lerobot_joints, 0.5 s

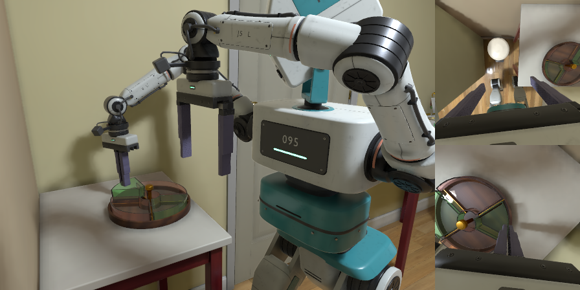R joints -14 133 -15 97 -43 61 155, 378 -501 62, -2 5 -100, 29 -95 -5, 5. L joints 133 2 -95 77 132 -97 75, 370 -48 261, 0 0 -100, 0 -100 0, 128. Torso joints 216. Base. Camera 724 454 471, -59 -76 -28, -79 61 0
{"right_j1.pos": -14.0, "right_j2.pos": 133.2, "right_j3.pos": -15.4, "right_j4.pos": 97.0, "right_j5.pos": -42.6, "right_j6.pos": 61.5, "right_j7.pos": 155.4, "right_grip.pos": 4, "left_j1.pos": 132.7, "left_j2.pos": 2.4, "left_j3.pos": -94.8, "left_j4.pos": 76.7, "left_j5.pos": 132.2, "left_j6.pos": -97.1, "left_j7.pos": 75.2, "left_grip.pos": 100, "t1.pos": 216.1, "forward.pos": 0.0, "left.pos": 0.0, "turn_left.pos": 0.0}

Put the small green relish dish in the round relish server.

{"right_j1.pos": -16.3, "right_j2.pos": 132.2, "right_j3.pos": -15.6, "right_j4.pos": 97.9, "right_j5.pos": -43.7, "right_j6.pos": 58.2, "right_j7.pos": 155.9, "right_grip.pos": 0, "left_j1.pos": 132.7, "left_j2.pos": 2.4, "left_j3.pos": -94.8, "left_j4.pos": 76.7, "left_j5.pos": 132.2, "left_j6.pos": -97.1, "left_j7.pos": 75.2, "left_grip.pos": 100, "t1.pos": 216.2, "forward.pos": 0.0, "left.pos": 0.0, "turn_left.pos": 0.0}
